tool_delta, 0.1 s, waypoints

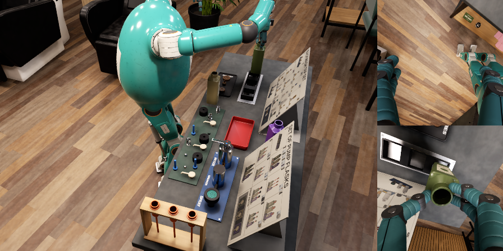R 384 835 1525, 0 100 3, -7 -2 100, 25, tips 0 -21 145, 12 21 146, -12 22 146. L 59 780 1899, 0 100 -1, 16 -1 -99, 126, tips 0 75 145, 12 -74 147, -12 -74 147. Base. Camera 1866, 0 69 73, 100 0 0

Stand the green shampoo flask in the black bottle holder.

R504500510500500500486t500518493i500485495m500485495 L501500500500501500500 B500500500
